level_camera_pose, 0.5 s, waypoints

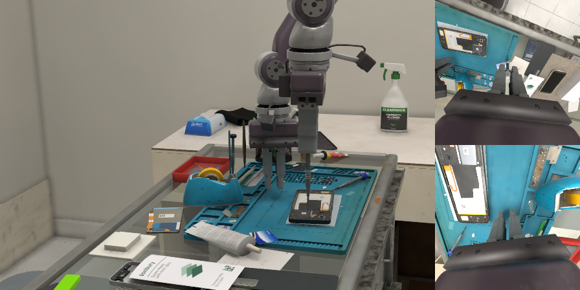R 97 451 1361, -1 100 -9, -100 -1 0, 12. L 135 309 1125, -1 100 1, -19 0 -98, 14. Base. Camera 486, -1 26 96, 100 3 0
R524613590499600491400499500012 L534577531499600501481500402014 B500500500

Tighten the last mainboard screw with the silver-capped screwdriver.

R525611587501600493433495426012 L534577531499600501481500402000
